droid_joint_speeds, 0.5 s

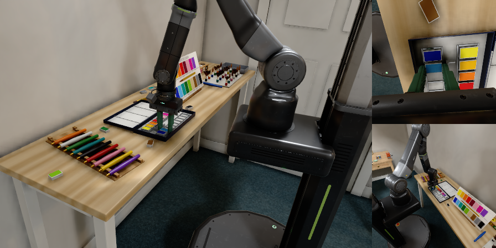R joints -13 51 114 0 15 -69, 415 17 25, 0 0 -100, 99 -13 0, 31. Torso joints 480. Base. Camera 98 857 497, 24 -86 -45, -95 -31 7

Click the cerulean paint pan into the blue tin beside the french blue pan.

[0.01, 0.02, -0.02, 0.03, 0.00, -0.04, 0.63, 0.000, 0.000, 0.000, 0.000]
